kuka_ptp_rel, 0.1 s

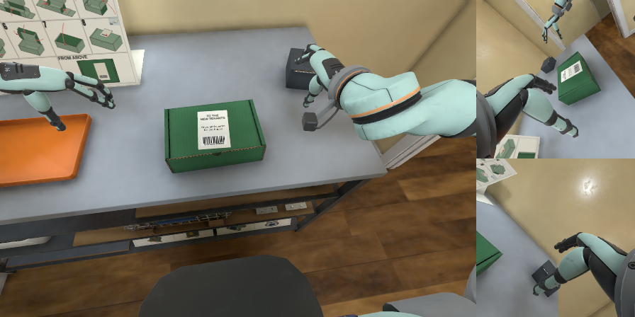R joints 68 82 -57 144 46 -89 114, 496 -202 1009, 52 3 -85, 85 6 52, 79, tips 13 -7 104, 18 84 106, 3 86 105. L joints 148 87 -147 117 -30 36 106, 455 222 1008, 6 -13 -99, -38 91 -14, 80, tips 13 7 104, 17 -85 106, 4 -86 105. Torso joints 200. Base. Head -8 50. Camera 160 -10 1303, 49 -9 -86, -14 -99 3

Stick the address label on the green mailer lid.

R: PTP_REL {A1 -10.16, A2 -5.30, A3 11.25, A4 0.10, A5 -1.19, A6 -2.75, A7 -5.67}
R: GRIP(78.6)
L: PTP_REL {A1 0.51, A2 0.27, A3 -0.40, A4 -0.03, A5 -0.19, A6 0.36, A7 -0.12}
